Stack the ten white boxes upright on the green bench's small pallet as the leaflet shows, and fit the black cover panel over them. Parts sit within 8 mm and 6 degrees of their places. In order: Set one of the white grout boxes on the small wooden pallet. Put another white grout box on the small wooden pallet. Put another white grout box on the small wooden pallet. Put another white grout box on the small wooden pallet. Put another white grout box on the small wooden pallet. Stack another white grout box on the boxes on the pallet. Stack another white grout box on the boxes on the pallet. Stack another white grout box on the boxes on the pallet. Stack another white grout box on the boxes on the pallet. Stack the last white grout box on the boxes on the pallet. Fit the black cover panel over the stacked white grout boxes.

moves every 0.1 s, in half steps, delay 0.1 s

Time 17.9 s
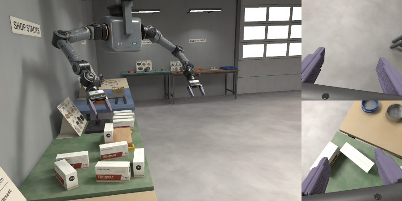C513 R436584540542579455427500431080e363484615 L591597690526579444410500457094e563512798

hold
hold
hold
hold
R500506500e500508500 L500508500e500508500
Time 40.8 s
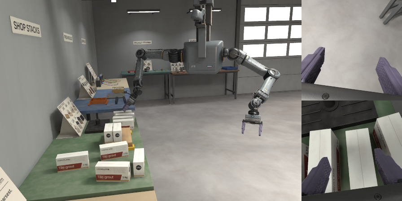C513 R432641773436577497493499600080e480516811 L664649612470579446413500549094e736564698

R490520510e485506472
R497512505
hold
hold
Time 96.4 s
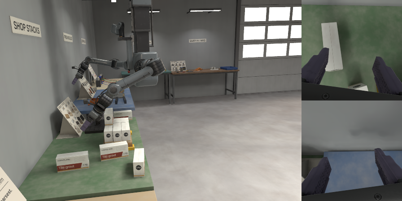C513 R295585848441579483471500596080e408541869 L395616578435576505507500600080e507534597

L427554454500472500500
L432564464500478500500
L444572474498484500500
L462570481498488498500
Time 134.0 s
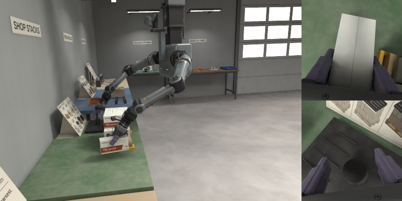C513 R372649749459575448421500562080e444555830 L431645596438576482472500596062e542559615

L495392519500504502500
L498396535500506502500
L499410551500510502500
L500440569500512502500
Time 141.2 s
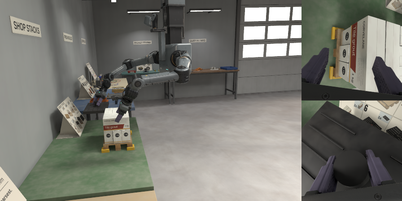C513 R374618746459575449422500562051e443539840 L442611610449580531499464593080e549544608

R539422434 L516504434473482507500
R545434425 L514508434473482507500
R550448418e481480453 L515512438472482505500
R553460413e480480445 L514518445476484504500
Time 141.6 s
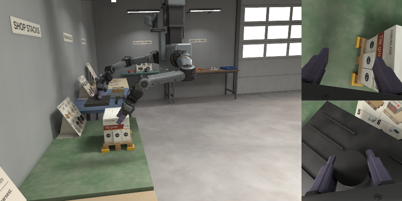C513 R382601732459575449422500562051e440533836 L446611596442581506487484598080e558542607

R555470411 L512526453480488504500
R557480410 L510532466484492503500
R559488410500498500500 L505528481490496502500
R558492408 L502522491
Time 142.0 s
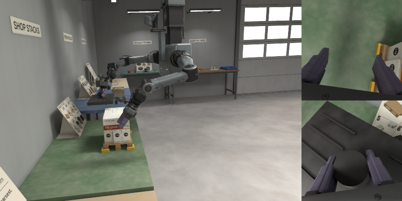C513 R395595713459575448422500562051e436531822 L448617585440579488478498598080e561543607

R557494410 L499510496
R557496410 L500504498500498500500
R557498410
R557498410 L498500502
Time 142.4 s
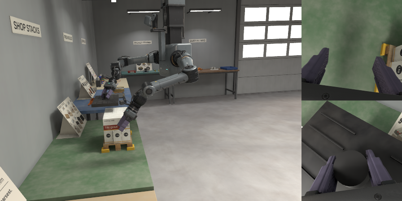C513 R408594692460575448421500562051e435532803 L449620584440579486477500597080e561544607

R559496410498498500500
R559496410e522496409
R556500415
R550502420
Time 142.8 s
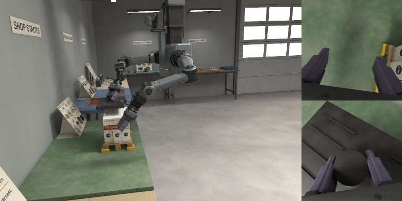C513 R421594672460575448421500561051e438532782 L448620584440579486477500597080e561544607

R540516440
R527526458
R513530481
R503524495
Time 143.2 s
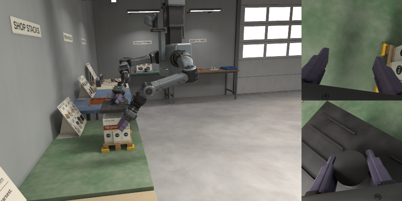C513 R430598658460575448421500561051e444534768 L449620584440579486477500597080e561544607

R500512502
R500502502
hold
hold
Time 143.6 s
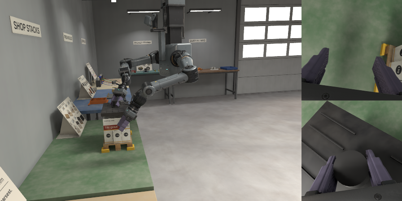C513 R430601657460575447421500561051e444536767 L449620584440579486477500597080e561544607

hold
hold
L498498498
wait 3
R498500500
R498504500
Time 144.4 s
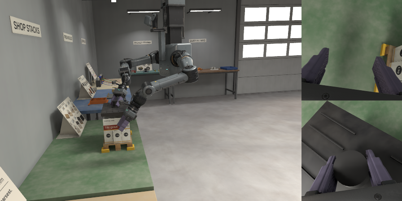C513 R430601657460575447421500561051e444536767 L448620584440579486477500597080e561544607

R500508500
R500510498 L500500500
R500510498
R500508500502500502500
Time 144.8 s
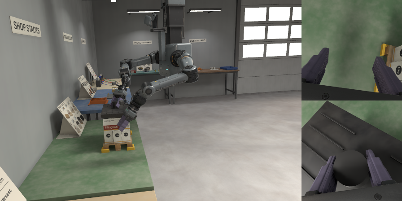C513 R430604657460575447421500561051e445537767 L448620584440579486477500597080e561544607

R500508500
R500508500500500500500
R498510502
R498510502
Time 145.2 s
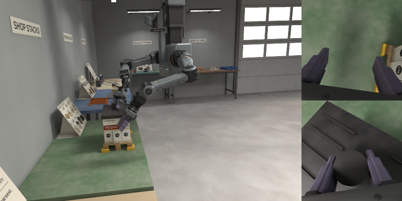C513 R430606657460575448421500561051e445538767 L448620584440579486477500597080e561544607

R500508500
R500508498
R500508498
R500508500
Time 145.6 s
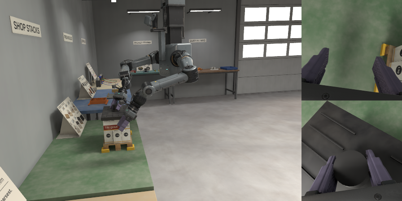C513 R430609657460575448421499561051e445539767 L448620584440579486477500597080e561544607

R500508500
R498510500500500500515
R500508500
hold
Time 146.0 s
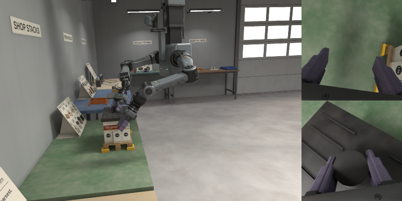C513 R430611657460575448421500561051e446541767 L448620584440579486477500597080e561544607

hold
hold
hold
hold
hold
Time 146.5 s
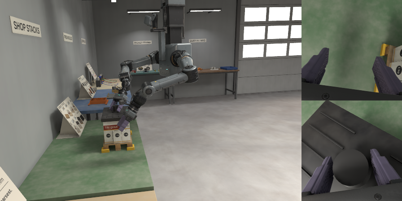C513 R430611657460575448421500561066e446541766 L448620584440579486477500597080e561544607

hold
hold
R500500502
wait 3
R500486500 L500500500500500500514
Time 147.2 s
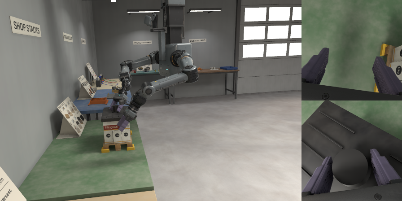C513 R430611657460575448421500561066e446541767 L448620584440579486477500597080e561544607

R502468500
R503450504
R508438513500500500528
R522434533
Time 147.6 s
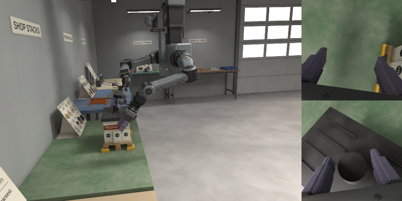C513 R431603658460575448421500561066e445538767 L448620584440579486477500597093e561544607

R536438554
R547452567
R550464574
R550470572
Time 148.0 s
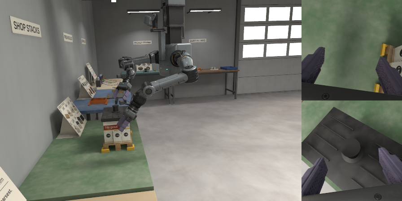C513 R439591671460575448421500561094e440533775 L448620584440579486477500597094e561544607

R545474567e489464528
R539480556e493448520
R531486545e496448511 Le498492498
R522492531e497460505
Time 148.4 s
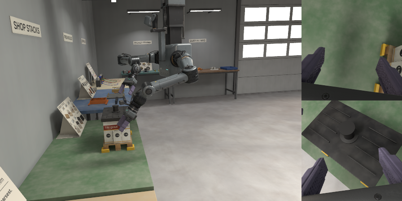C513 R449585684459575447421500561094e438526782 L448620584440579486477500597094e561544607

R514494520e498470502
R508498511
R503500504
hold
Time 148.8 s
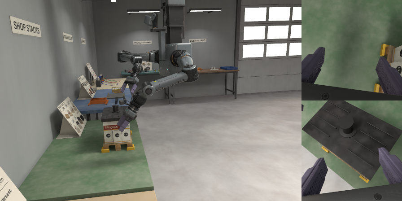C513 R451584688459575448421499561094e437519784 L448620584440579486477500597094e561542607

hold
hold
hold
hold
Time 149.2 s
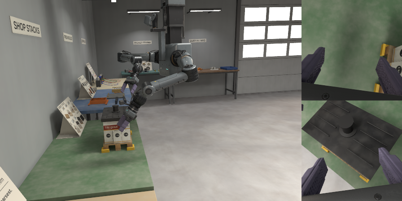C513 R451584688460575448421499561094e437519784 L448620584440579486477500597094e561543607

hold
hold
hold
hold
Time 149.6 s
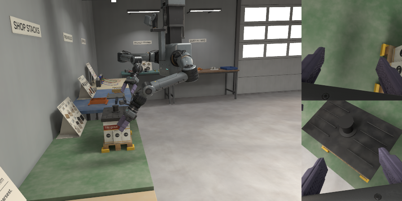C513 R451584688460575448421499561094e437519784 L448620584440579486477500597094e561543607

done
